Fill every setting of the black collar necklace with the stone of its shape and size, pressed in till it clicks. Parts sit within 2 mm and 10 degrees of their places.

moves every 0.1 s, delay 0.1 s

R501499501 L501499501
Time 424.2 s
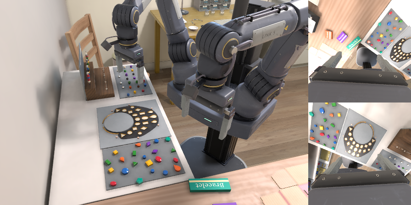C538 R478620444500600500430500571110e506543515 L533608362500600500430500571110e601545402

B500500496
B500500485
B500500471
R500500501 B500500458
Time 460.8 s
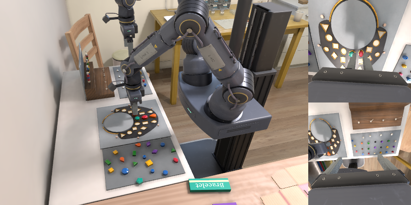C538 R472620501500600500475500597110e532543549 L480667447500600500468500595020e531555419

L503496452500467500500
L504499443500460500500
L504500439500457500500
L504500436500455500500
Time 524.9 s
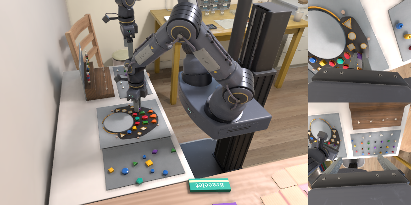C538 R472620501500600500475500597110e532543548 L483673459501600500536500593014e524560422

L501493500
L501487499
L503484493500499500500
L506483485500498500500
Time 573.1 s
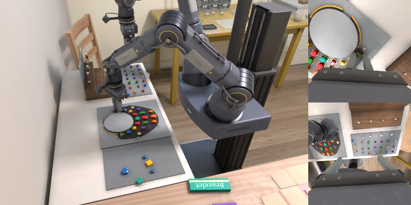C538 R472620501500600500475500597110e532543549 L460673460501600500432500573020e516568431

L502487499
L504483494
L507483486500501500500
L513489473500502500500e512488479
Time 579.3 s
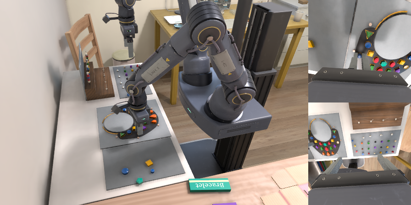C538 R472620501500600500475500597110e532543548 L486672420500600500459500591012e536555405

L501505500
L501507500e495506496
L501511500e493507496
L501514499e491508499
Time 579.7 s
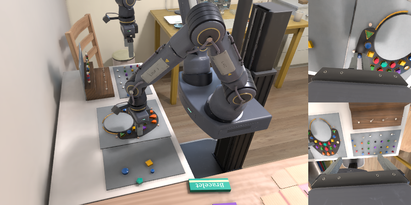C538 R473620501500600500475500597110e532543548 L486673420500600499459500591012e535556404

L501515499
hold
hold
L501506500500500500510
L501500500
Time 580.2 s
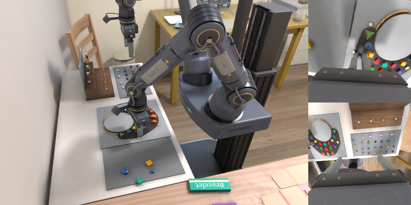C538 R473620501500600500475500597110e532543548 L486673420500600500459500591012e535556404

L501499500
hold
hold
L501498500
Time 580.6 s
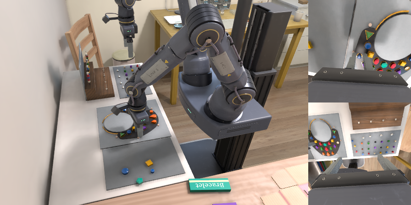C538 R472620501500600500475500597110e532543548 L486673420500600500459500591022e535556404

L501493500
L501488499
L503484494500501500500
L505483487
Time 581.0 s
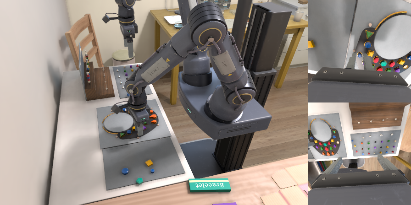C538 R472620501500600500475500597110e532543548 L486671420500600500459500591022e537555404

L508489474500503500500
L512495461500504500500
L516499452500505500500
L517500449500505500500
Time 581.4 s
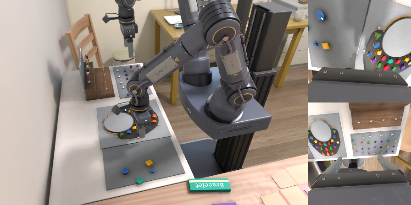C538 R472620501500600500475500597110e532543548 L490666407500600500464500593022e547553397

L517501447500505500500
L516501449500506500500
L515501455500505500500
L513501461499504500500
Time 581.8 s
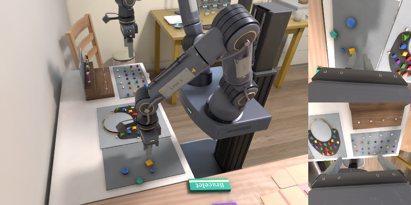C538 R472620501500600500475500597110e532543548 L497666384500600501472500596022e554553390

L509501475499503500500
L504500487
L502500495
hold
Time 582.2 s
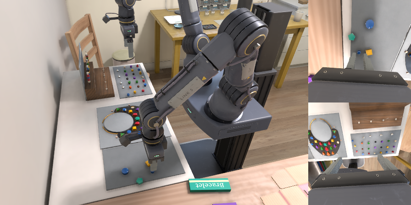C538 R472620501500600500475500597110e532543548 L500667374500600500475500597022e555554388

hold
hold
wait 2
L500499502
hold
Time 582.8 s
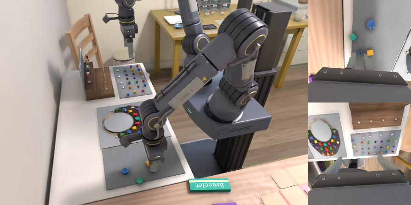C538 R472620501500600500475500597110e532543548 L500667374500600500475500597022e555554388

hold
hold
L501502500500496500500
L501505500500492500500
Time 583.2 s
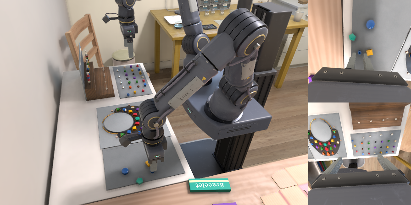C538 R472620501500600500475500597110e532543548 L500667374500600500473500596022e555554388

L500508501500491500500
L500510501500491500500
L501510500500492500500
L501508500500495500500
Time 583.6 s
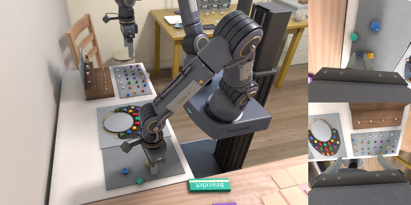C538 R472620501500600500475500597110e532543548 L500672374501600500460500592022e552556387

L501506501
L501503501
hold
hold
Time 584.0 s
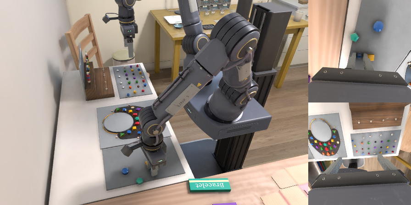C538 R472620501500600500475500597110e532543548 L500674374501600500459500591022e551557387

L501500500500500500478
hold
hold
hold
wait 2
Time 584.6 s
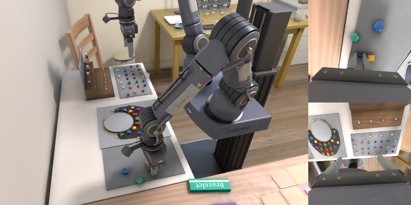C538 R472620501500600500475500597110e532543548 L500674374501600500458500591012e551557387

hold
hold
L500492501
L500486502
L499483507500501500500
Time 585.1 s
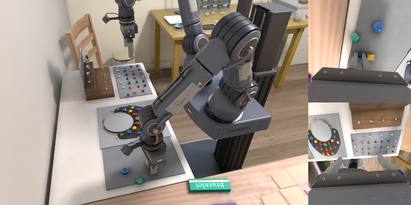C538 R472620501500600500475500597110e532543548 L500671374501600500458500591012e552555388

L497483516500502500500
L493488531500504500500
L488495545500506500500
L486499554500507500500
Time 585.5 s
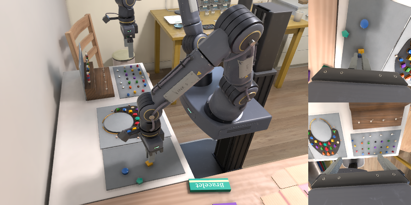C538 R472620501500600500475500597110e532543548 L496666387501600500464500593012e552553392

L485500559500507500500
L485499560500508501500
L485499562501508501500e479502516
L485499560501508500500e477504517
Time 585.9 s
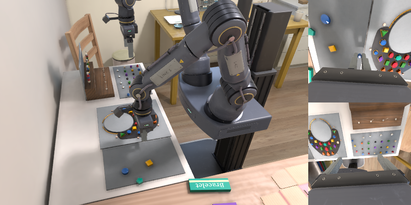C538 R472620501500600500475500597110e532543548 L490666410500600499473501596012e546552398

L485500561500508500500e475505521
L485500561500508500500
L485499560500508500500
L484500560501507500500
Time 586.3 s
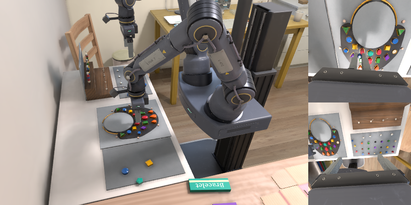C538 R472620501500600500475500597110e532543548 L483666439501600499487501599012e533555410

L485501558501507501500
L488504551500507501500
L491507540500505500500
L495509523501503500500
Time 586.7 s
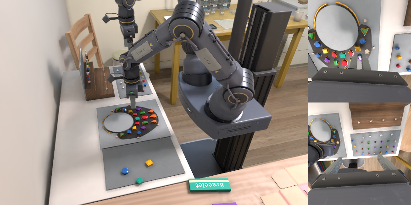C538 R472620501500600500475500597110e532543548 L477668461501600499496501600012e524560423

L498509510
L500507503
L501505500
hold
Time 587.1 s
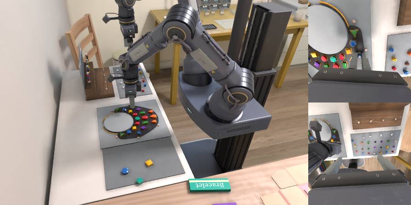C538 R472620501500600500475500597110e532543548 L477672464501600500497500600012e521562425

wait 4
L501499499
hold
L501500499
hold
hold
L501500500
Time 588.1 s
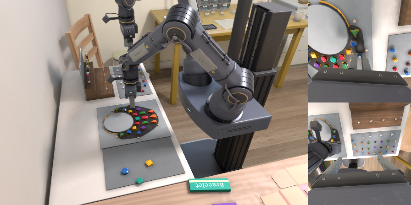C538 R472620501500600500475500597110e532543548 L477672464501600500497500600012e521562425

L501501500
L501502499
L501503499
L501506500
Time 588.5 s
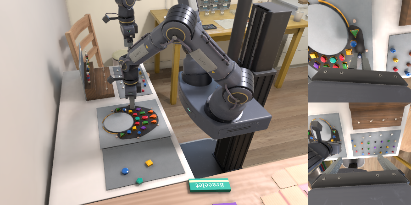C538 R472620501500600500475500597110e532543548 L477673464501600500497500600012e521562425

L501508500
L502512500
L501514499
L501515499
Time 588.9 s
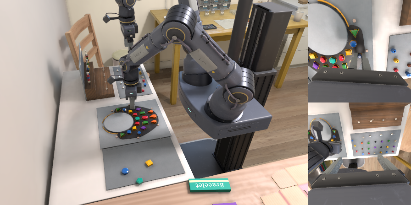C538 R473620501500600500475500597110e532543548 L477673464500600500497500600012e520562425

hold
hold
L501507499500500500510
L501501499500500500507
L501499499
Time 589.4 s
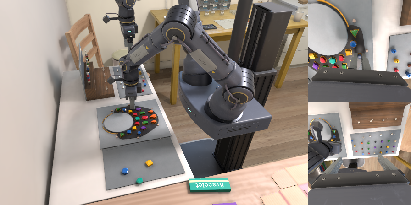C538 R472620501500600500475500597110e532543548 L477673464500600500497500600012e521562425

hold
hold
L501498500
L501491500
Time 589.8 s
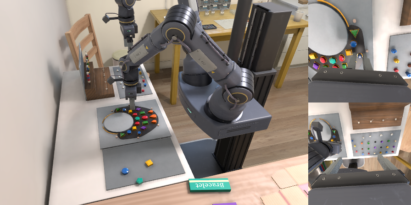C538 R472620501500600500475500597110e532543549 L477673464500600500497500600019e521562425

L501486500
L501489500
hold
hold
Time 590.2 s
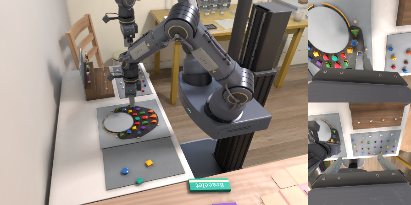C538 R472620501500600500475500597110e532543549 L477669464500600500497500600019e523560425

hold
L504490501500500500540
L507480501500500500540
L510471502500500500540
L512466502500500500540
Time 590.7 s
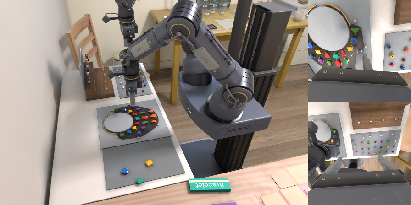C538 R472620501500600500475500597110e532543548 L478664464500600500497500600019e527557423

L512464503500500500540
L511467503500500500540
L508475502500500500540
L506483500500500499540
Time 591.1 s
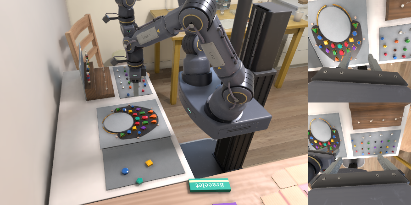C538 R472620501500600500475500597110e532543548 L483649465500600500497500600060e536551421

L503492500500500499540
L501497500500500500530
hold
hold
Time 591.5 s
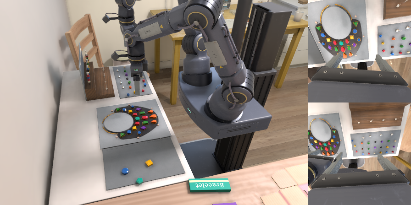C538 R472620501500600500475500597110e532543548 L484646465501600500497500600110e537550421

hold
L501500500
hold
hold
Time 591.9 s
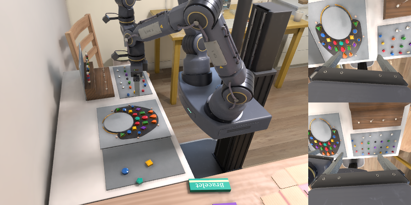C538 R472620501500600500475500597110e532543548 L484646465501600500497500600110e537550421

hold
hold
hold
hold
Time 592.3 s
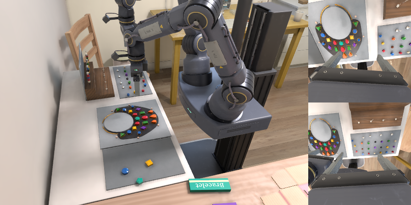C538 R472620501500600500475500597110e532543548 L484646465501600500497500600110e537550421

done
